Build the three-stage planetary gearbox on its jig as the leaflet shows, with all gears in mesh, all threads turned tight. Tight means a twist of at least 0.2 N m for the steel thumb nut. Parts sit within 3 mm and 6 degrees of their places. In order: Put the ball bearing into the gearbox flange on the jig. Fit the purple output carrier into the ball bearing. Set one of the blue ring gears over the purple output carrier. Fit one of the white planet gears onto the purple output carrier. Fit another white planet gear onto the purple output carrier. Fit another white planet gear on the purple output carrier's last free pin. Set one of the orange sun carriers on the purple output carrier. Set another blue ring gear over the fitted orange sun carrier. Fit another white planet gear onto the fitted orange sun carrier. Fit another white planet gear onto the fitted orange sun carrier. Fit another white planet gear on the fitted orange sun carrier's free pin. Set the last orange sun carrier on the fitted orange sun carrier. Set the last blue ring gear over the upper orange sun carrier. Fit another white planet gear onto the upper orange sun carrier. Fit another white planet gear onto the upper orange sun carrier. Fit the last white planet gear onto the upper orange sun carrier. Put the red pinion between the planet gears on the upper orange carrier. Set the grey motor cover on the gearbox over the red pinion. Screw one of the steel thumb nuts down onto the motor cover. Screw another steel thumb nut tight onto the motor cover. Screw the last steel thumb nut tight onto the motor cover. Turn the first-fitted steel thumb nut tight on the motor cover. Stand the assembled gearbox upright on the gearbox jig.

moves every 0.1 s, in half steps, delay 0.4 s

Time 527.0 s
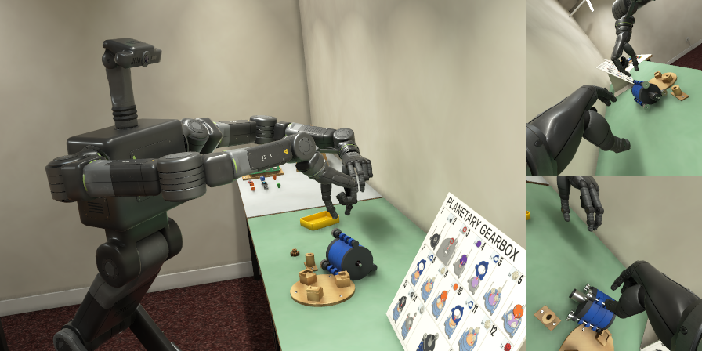C515 R538618589503600501593497537010t515529625i515565626m507544575r490540566l479539560e450569534 L556621640501586449491551586081t515501624i524406626m506406625r490460566l478461560e491580724

Rt500465499i502533499m496541546r497530552l499512540
Rt500469497i504526497m497555536r497558549l494546546
Ri505516496m500546516r499558526l492566525
Ri504507498m501528502r500539504l492553502
Rm501513500r500517498l499523494
Rm500506500r500508499l500507496
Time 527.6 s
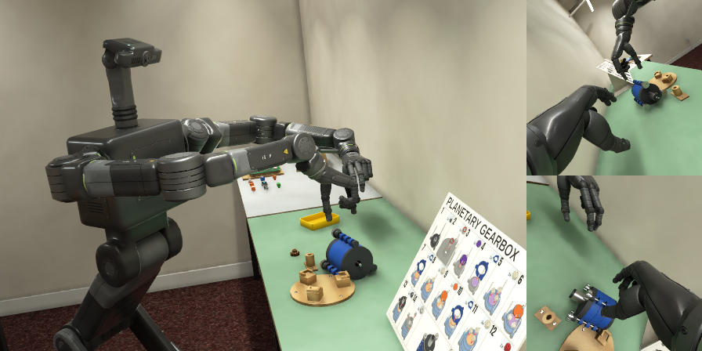C515 R538618589503600501593497537051t515506627i516590628m504555609r489543596l480537578e450569534 L556621640501586449491551586081t515501624i524406626m506406625r490460566l478461560e491580724

hold
hold
hold
hold
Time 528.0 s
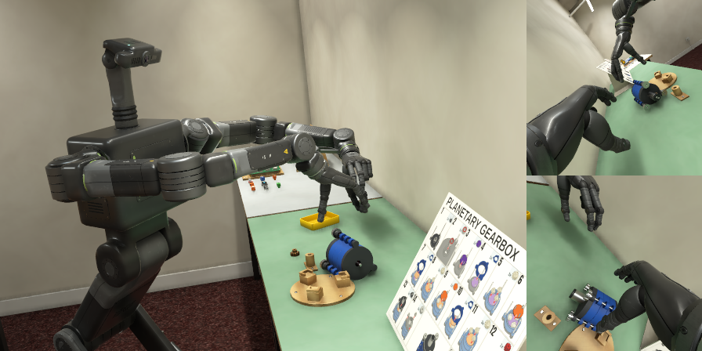C515 R538618589503600501593497537096t515489623i521603625m504604625r488603622l471600605e450569534 L556621640501586449491551586081t515501624i524406626m506406625r490460566l478461560e491580724

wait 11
Rl500502499
hold
Rl500502499
hold
hold
hold
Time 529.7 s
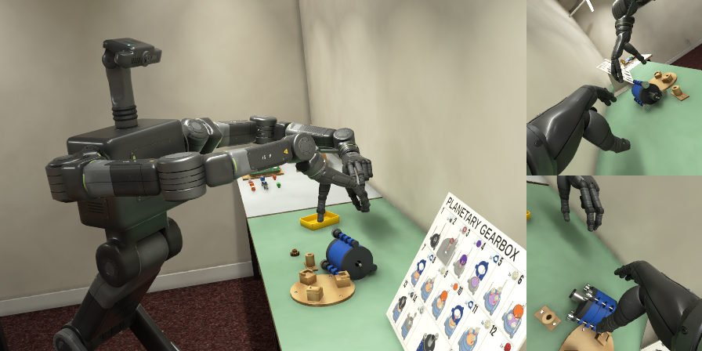C515 R538618589503600501593497537096t515488623i521604625m504606625r488607622l472603603e450569534 L556621640501586449491551586081t515501624i524406626m506406625r490460566l478461560e491580724

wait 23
R491518497
R487538496
R489554495
R494560497
R497562500e502546510
R499560501e502550513
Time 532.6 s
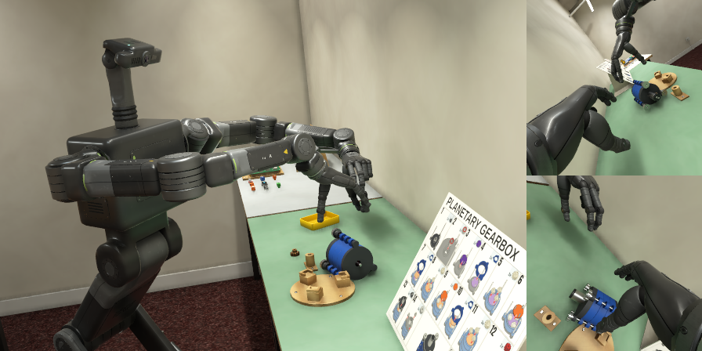C515 R538619589503600501593497537096t515488623i521604625m504606625r488607622l472604602e450569534 L556621640501586449491551586081t515501624i524406626m506406625r490460566l478461560e491580724

R500552500
R497546500
R499538499
R499532499
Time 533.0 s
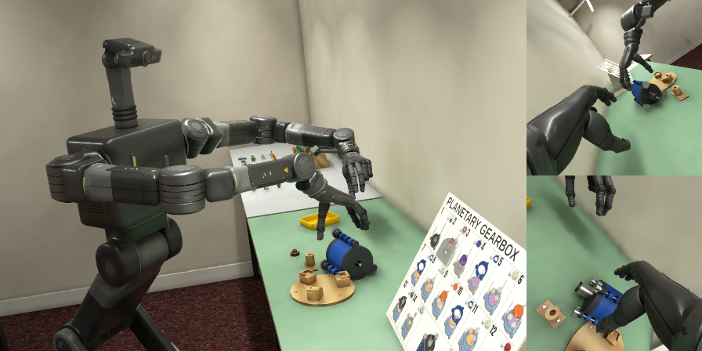C515 R537631589503600501593497537096t515488623i521604625m504606625r488607622l472604602e449577533 L556621640501586449491551586081t515501624i524406626m506406625r490460566l478461560e491580724

R499526499
R497522500
R497516500
R497512500
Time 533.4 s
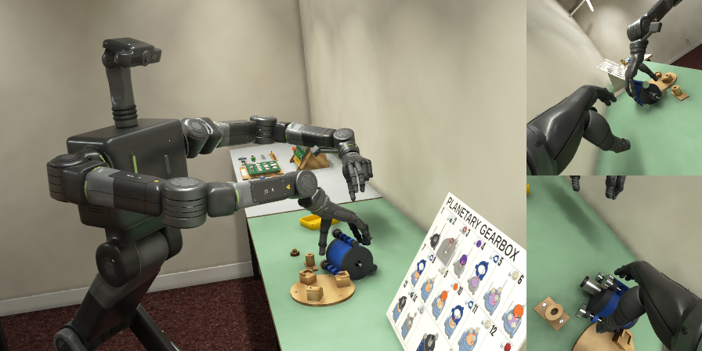C515 R537641589503600501593497537096t515488623i521604625m504606625r488607622l472604602e449584534 L556621640501586449491551586081t515501624i524406626m506406625r490460566l478461560e491580724

R497508500
R496504502
hold
hold
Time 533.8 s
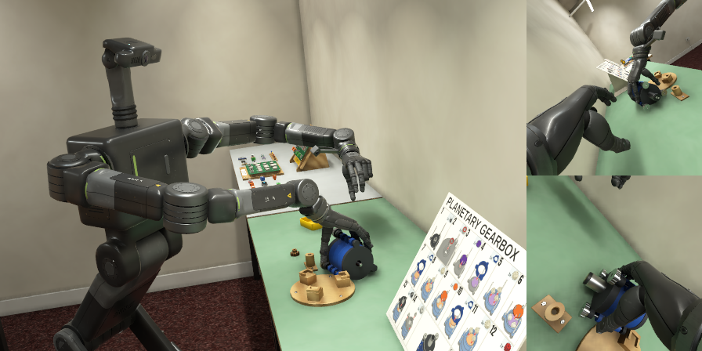C515 R538646589503600501593497537096t515488623i521605625m504606625r488607622l472604602e449587535 L556621640501586449491551586081t515501624i524406626m506406625r490460566l478461560e491580724

hold
hold
hold
hold
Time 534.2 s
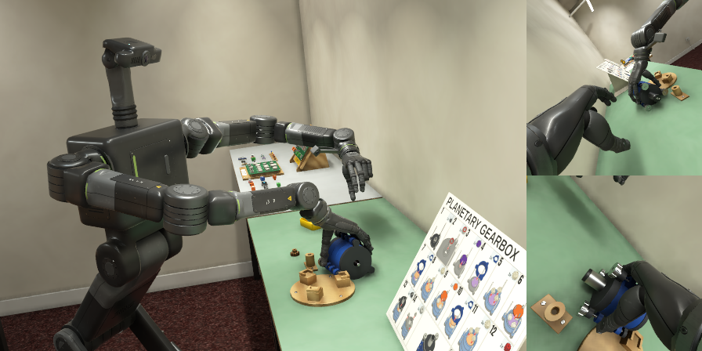C515 R538648589503600501593497537096t515488623i521606624m504606625r488607622l472604602e449588536 L556621640501586449491551586081t515501624i524406626m506406625r490460566l478461560e491580724

hold
R499498499t500511502i500495501m500495500r500495500l500497502
hold
Ri500495501m500495500r500495500l500497502
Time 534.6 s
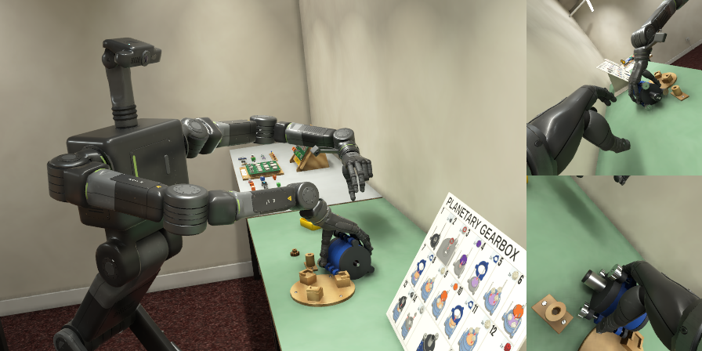C515 R538648589503600501593497537096t515488623i521605624m504606625r488607622l472604602e449588536 L556621640501586449491551586081t515501624i524406626m506406625r490460566l478461560e491580724

Rt500506500i500498500m500495500r500495500l500496502
Rt500506500m500495500r500495500
Rt500507500m500495500r500495500l500497502
Rt500507500m500495500r500495500
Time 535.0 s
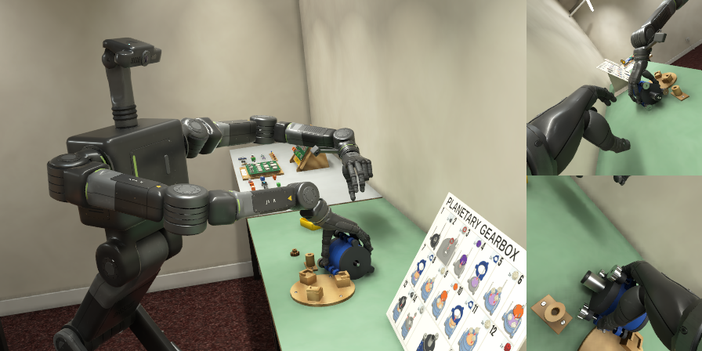C515 R538647589503600501593497537096t515493624i521602625m504604625r488604622l472603603e449587536 L556621640501586449491551586081t515501624i524406626m506406625r490460566l478461560e491580724

Rt500502501m500495500r500495500l501498501
Ri500503499m500495500r500495500l501495502
Rm500495500r500495500l500495502
Rt500502500m500495500r500495500
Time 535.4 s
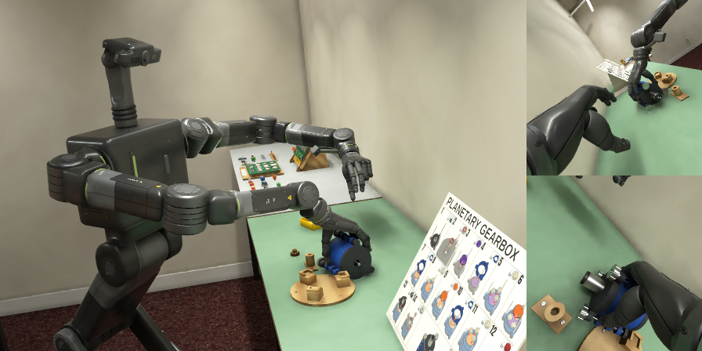C515 R538647589503600501593497537085t515499624i521600626m504597625r488598622l472598606e449587536 L556621640501586449491551586081t515501624i524406626m506406625r490460566l478461560e491580724

Rt500502500r500494500l500497501
Rm500495500l500493501
Rr500494500l500492501
Rm501495500l500492501
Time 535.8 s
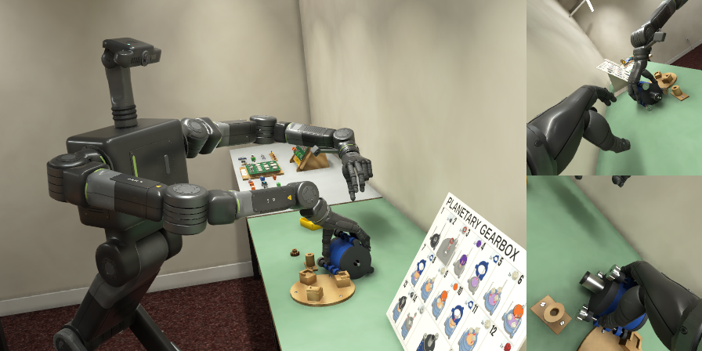C515 R538647589503600501593496537085t515498624i521601626m504594625r488594621l472594608e449587536 L556621640501586449491551586081t515501624i524406626m506406625r490460566l478461560e491580724

Rm501495500l500492501
Rm501495500r500494500l500492501
Rm500495500l500492501
Rm500495500l500492501
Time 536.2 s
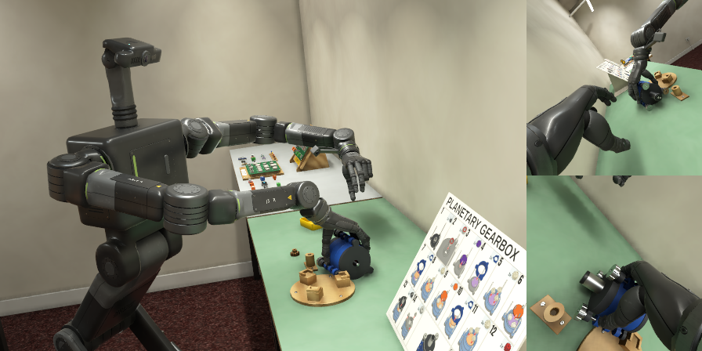C515 R538647589503600501593496537085t515497624i521602626m503592625r488592621l472589608e449587536 L556621640501586449491551586081t515501624i524406626m506406625r490460566l478461560e491580724

Rm500495500r499494501l501492501
R494506497l501492501
Rt500504501r500495500
Rr500495500
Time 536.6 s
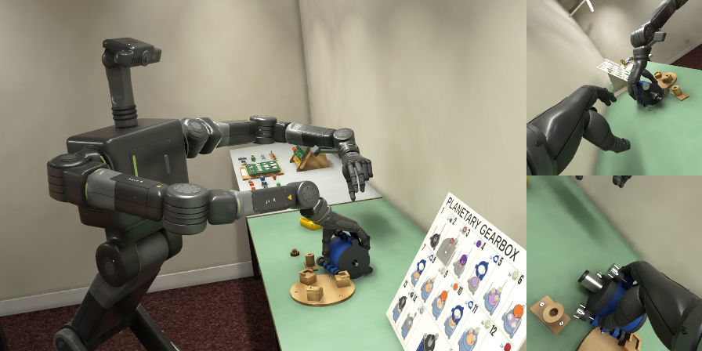C515 R538647589504600501593496537084t515497624i521601626m504590625r488591621l472586608e449587536 L556621640501586449491551586081t515501624i524406626m506406625r490460566l478461560e491580724

hold
Rt500504501m501495500
Rr499495500
Rt500512502i500499501m501498500r499504500l500504501
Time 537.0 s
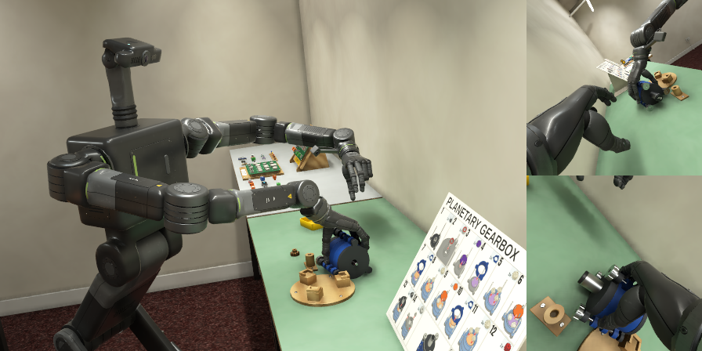C515 R538646590504600500593496538086t515495624i521601626m503589626r488588622l472584609e449587536 L556621640501586449491551586081t515501624i524406626m506406625r490460566l478461560e491580724

Rt501531501i500489502m501493499l500509499
Rt500508501i500498500m501495500r499496500l501494500
Rt499506500i500498499m501495500r500495500l501494500
Rt500505500m501495500r499496500l500492501
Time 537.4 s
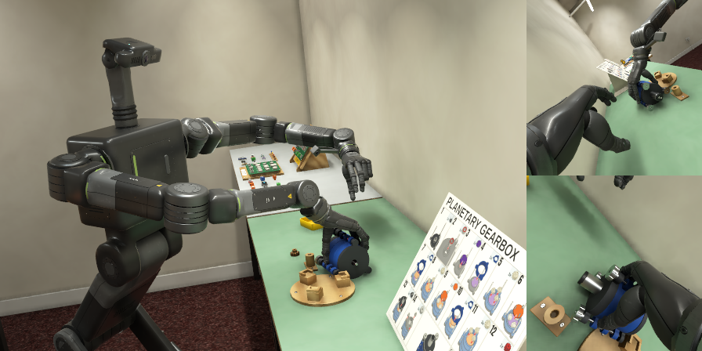C515 R538646590504600500593496538086t515494624i521601626m503589626r488587622l472584609e449587536 L556621640501586449491551586081t515501624i524406626m506406625r490460566l478461560e491580724

Ri500498499m500495500r499496500l500492501
Rt501508501i500496500l500491501
Rt500508501i500495500
Ri500494500l500491501
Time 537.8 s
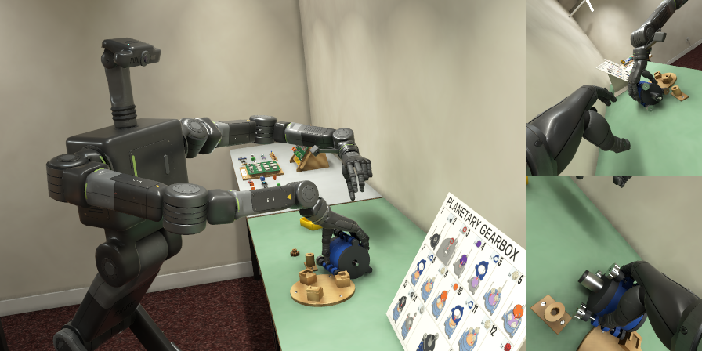C515 R538647589504600501593496537081t515498624i521597626m504591625r488590622l473587608e449587536 L556621640501586449491551586081t515501624i524406626m506406625r490460566l478461560e491580724

hold
R496504499i500494500l500490501
R494500497i500494500r499501500
R494498497i500494500l501490501
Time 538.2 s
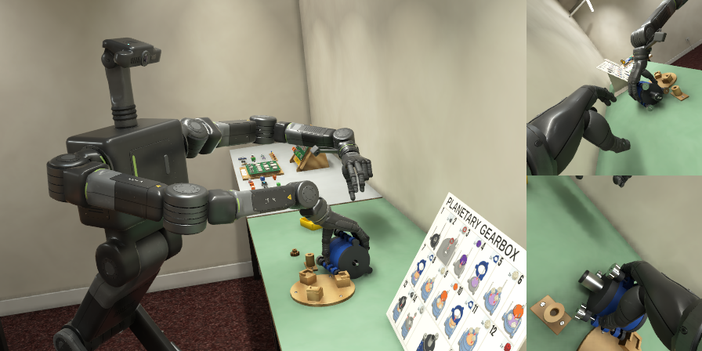C515 R538647589504600501593496537079t515499624i521594625m504590626r488591622l472587608e449587536 L556621640501586449491551586081t515501624i524406626m506406625r490460566l478461560e491580724

R497496497t500503501m501500500
R496492499i500494501r499501500l501490501
R496490499i500493501
Rt501504501m500500499r500501500
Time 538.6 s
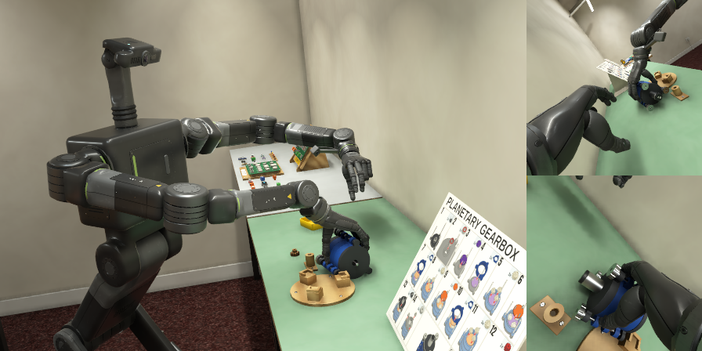C515 R538646589504600500593496537078t515498624i521591625m503591626r488590622l472586608e449587536 L556621640501586449491551586081t515501624i524406626m506406625r490460566l478461560e491580724

Rt501504501i500496500l500490501
Rt500504501l500491501
Rt500504501i500496500m500500501l500491501
Ri500495500
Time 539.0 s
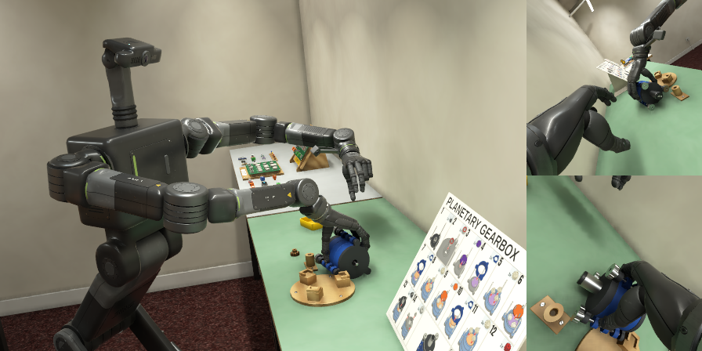C515 R538645589504600500593496537080t514496624i521590626m504593626r488593622l473584608e449586536 L556621640501586449491551586081t515501624i524406626m506406625r490460566l478461560e491580724

R494512497t500504501l500492501
Rt499504501i500495500l501493501
Ri500495500
Ri500495500
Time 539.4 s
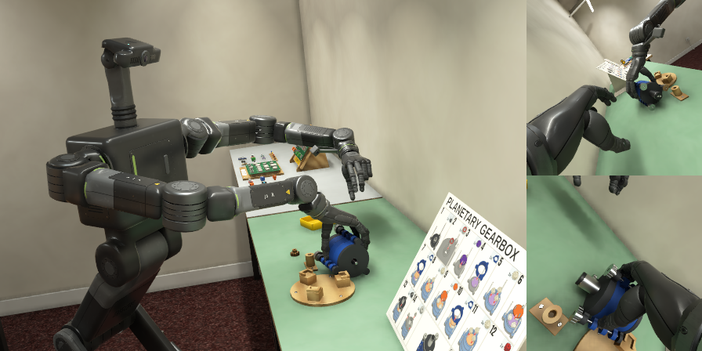C515 R538643589506600500593495537081t515495624i521589625m504593625r488593622l472579608e449586535 L556621640501586449491551586081t515501624i524406626m506406625r490460566l478461560e491580724

Rt498504501i500495500l501494500
Ri500495500
Ri500495500
Rt498503501i500495500l501494500
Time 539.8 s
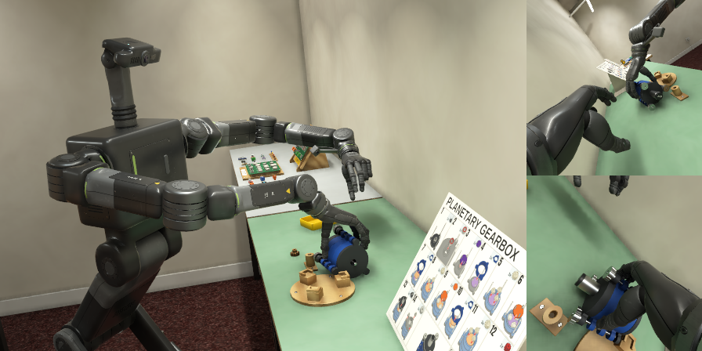C515 R538643590505600500593495537082t517492624i521587625m504593626r488593622l471576609e449585535 L556621640501586449491551586081t515501624i524406626m506406625r490460566l478461560e491580724

R494514494t498502501i500513501m500507500r500507500l500525496
R494510494t498498500i500519500m500512500r500510500l498528494
R494506494t499497499i500518498m500512499r500509500l499525493
R499488499r500507499l501510495
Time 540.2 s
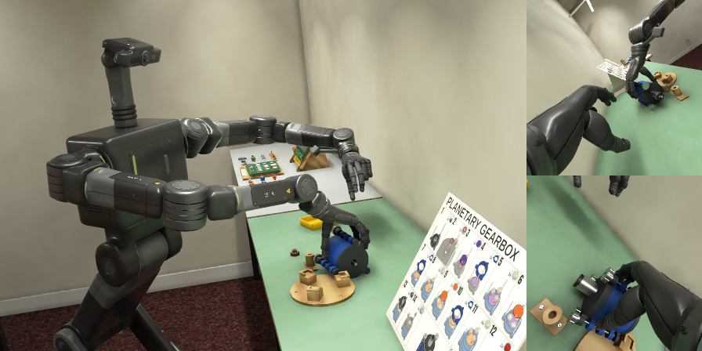C515 R538643590506600500593495537082t517492624i521585625m504593626r488593622l472575609e449585535 L556621640501586449491551586081t515501624i524406626m506406625r490460566l478461560e491580724

R497482500
R496482502m500501500
R497484500
R499484499r500501500
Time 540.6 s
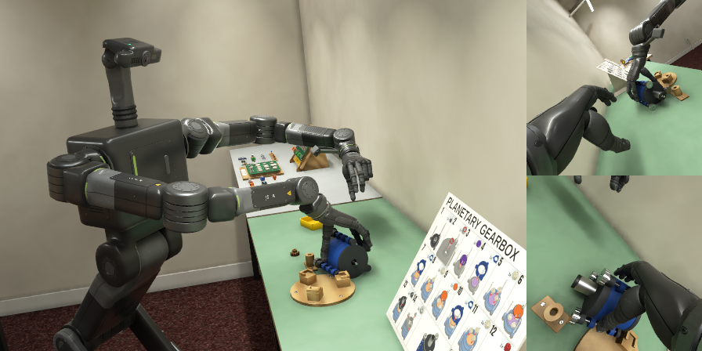C515 R538644589503600501593497537096t515489623i521604625m504604625r488603622l471602603e449586535 L556621640501586449491551586081t515501624i524406626m506406625r490460566l478461560e491580724

R497486497
hold
R497496500
hold
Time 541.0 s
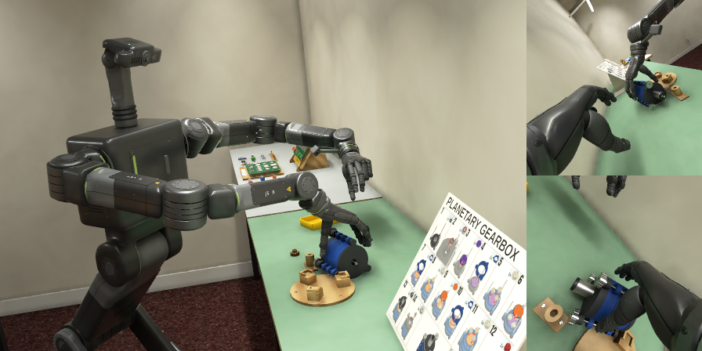C515 R538641589503600501593497537096t515488623i521606624m504606625r488606621l472604602e449585535 L556621640501586449491551586081t515501624i524406626m506406625r490460566l478461560e491580724

hold
hold
hold
hold
hold
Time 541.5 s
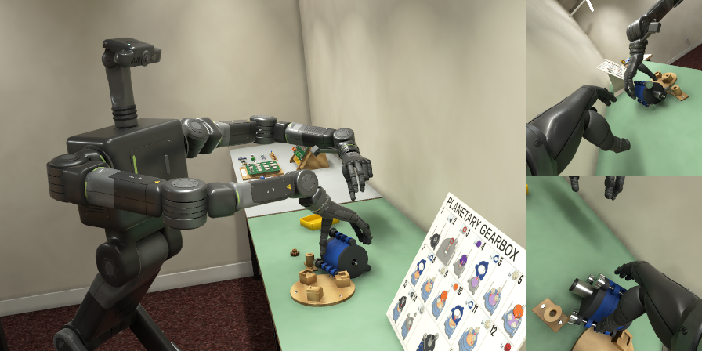C515 R538640589503600501593497537096t515488623i521606624m504606625r488607621l472604602e449584535 L556621640501586449491551586081t515501624i524406626m506406625r490460566l478461560e491580724

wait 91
R496486499
R496472499
R499456499e504470498
R497446500
R497436500
R497434500
R497436500
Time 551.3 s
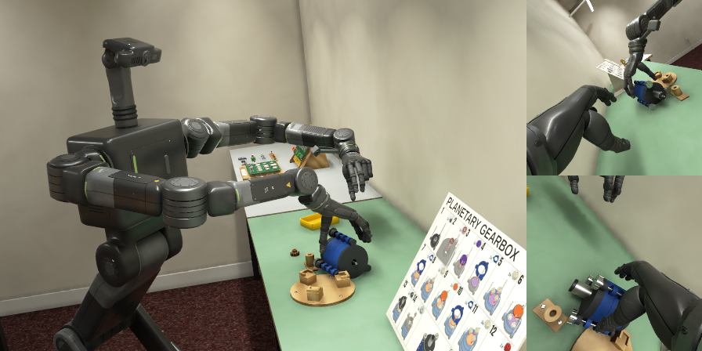C515 R538638589503600501593497537096t515488623i521606624m504606625r488607621l472604602e449583534 L556621640501586449491551586081t515501624i524406626m506406625r490460566l478461560e491580724

R497440500
R497452500
R497468497
R497482500
